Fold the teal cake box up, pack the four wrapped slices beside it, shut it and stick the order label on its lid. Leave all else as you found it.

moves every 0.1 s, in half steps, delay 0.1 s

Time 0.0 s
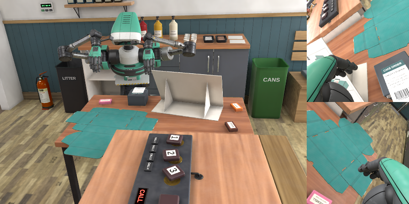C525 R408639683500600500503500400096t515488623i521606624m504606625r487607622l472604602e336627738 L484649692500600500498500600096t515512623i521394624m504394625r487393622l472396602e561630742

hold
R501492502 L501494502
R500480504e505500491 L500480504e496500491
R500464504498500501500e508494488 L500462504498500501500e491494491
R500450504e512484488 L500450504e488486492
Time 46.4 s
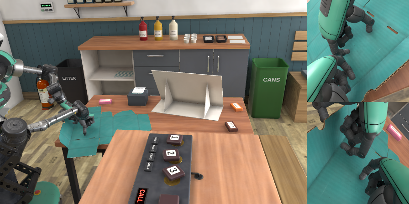C525 R398699586501600501488500599042t515508618i515586619m506544574r490540566l478539560e353645497 L371692597469595501405469501028t515482606i516423607m506456574r490460566l478461559e328641675

hold
hold
L488486503500502485500t500501499
Rt500498501 L470478507499502470500
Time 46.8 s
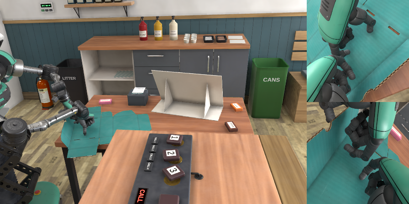C525 R398699586501600501488500599042t515508618i515586619m506544574r490540566l478539560e353645497 L372691597463593501407463501028t515482606i516423607m506456574r490460566l478461559e329640674

L463492515499502465500t500501499
Rt500498501 L462516522499500465500t500501500e456504544
L463536526499500463500e448510544
L467544528499500463500e441516540
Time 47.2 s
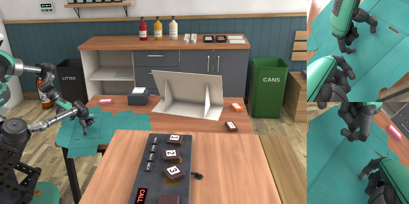C525 R398699586501600501488500599042t515508618i515587619m506544574r490540566l478539560e353645497 L365690599487599501401487502028t515482606i516423607m506456574r490460566l478461559e322640682

L475542527498500468500e445518534
L489536525498500472500e457512526
L519522522501500482500
L546508519500500491500
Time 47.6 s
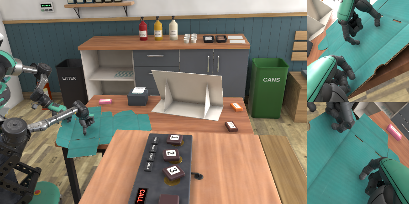C525 R398699586501600501488500599042t515508618i515587619m506544574r490540566l478539560e353644497 L360698605512599499401512502028t515483606i516423607m506456574r490460566l478461559e311643689

L559496515
L557490514
L547480511500500504500
L541472508500500509500
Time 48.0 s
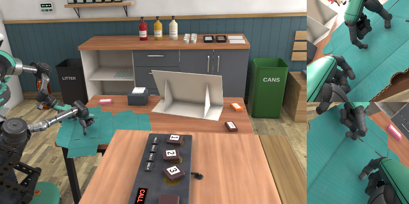C525 R398699586501600501488500599042t515508618i515587619m506544574r490540566l478539560e353645497 L370697608516599500401516503029t516483607i516423607m506456574r490460566l478461559e311641690

Rt500499500 L547476507501500513500
L552482507500500515500t499499500e527478492
R497542495i501504502 L553492509501500517500e528478489
L555500510500500520500
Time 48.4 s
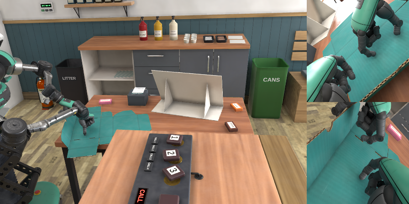C525 R398699586501600501488499599042t515508617i515587619m506544574r490540566l478539560e353645497 L377692609508600500400508503030t517485607i516423607m506456574r490460566l478461559e315638689

L559512508501500522500
Ri501503502 L559520508501500522500t499498499
L540516506500500513500t498497499
hold
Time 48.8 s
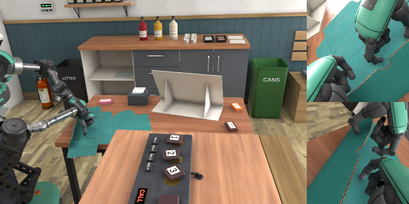C525 R398699586502600501488499599042t515508617i515587619m506544574r490540566l478539560e353645496 L387694611493600501400493503031t517485608i516423607m506456574r490460566l478461559e321636684

Lt498497498
Lt498497498
Rt500500501 L506500504
L505478511499508498500
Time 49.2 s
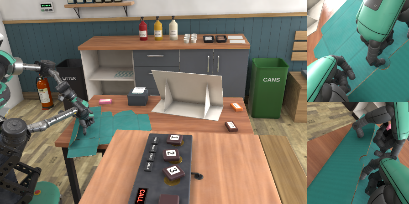C525 R398699586501600501488499599042t515508617i515587619m506544574r490540566l478539560e353645496 L388694611492600500400492503029t516483607i516423607m506456574r490460566l478461559e322636684

L504454518499516494500
L502440528498526490500
R497542495i501502501 L500442533498532490500t499500500
L500462539497536493500e456466542
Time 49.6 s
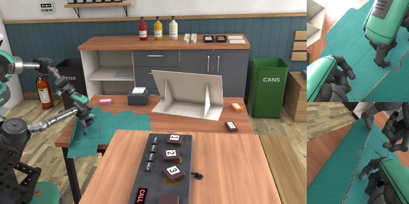C525 R398699585501600501488499599042t515509617i515587619m506544574r490540566l478539560e353645496 L388685614497600500401497514027t515482606i516423607m506456574r490460566l478461559e318632689

L503486540496536495500t501502501e455472536
L505502544497536497500
Ri501501502 L506512546497538497500
L506518546497538497500
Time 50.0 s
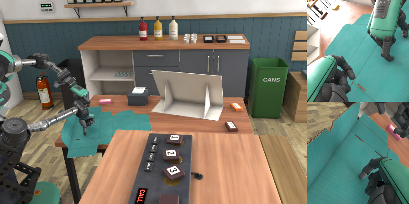C525 R398699585502600500488500599042t515509617i515587619m506544574r490540566l478539560e353644497 L388680622501600498408502539028t515483607i516423607m506456574r490460566l478461559e309626696

L506516546497536497500
Ri500500502 L505516544497536499500
L505516544497538499500
L506516546497538497500
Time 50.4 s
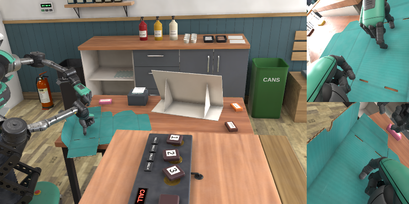C525 R398699585502600500488500599042t515509617i515587619m506544574r490540566l478539560e353644497 L388683632503600495422505562029t516483607i516423607m506456574r490460566l478461559e302625700

L506516546497538497500
L504516547497538497500
L503516545497538497500
Ri500500502 L503516545497536499500
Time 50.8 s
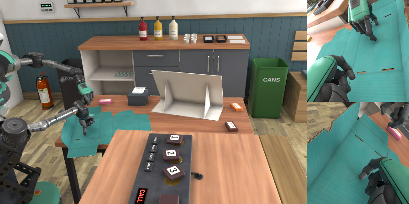C525 R398699586501600501488500599042t515509618i515587619m506544574r490540566l478539560e353644497 L388686641504600492442509581029t516483607i516423607m506456574r490460566l478461559e300626700

L503516545497538499500
L502518547497538497500
L502522547497536497500e520508491
Rt499499500i500499502 L502532543497532499500
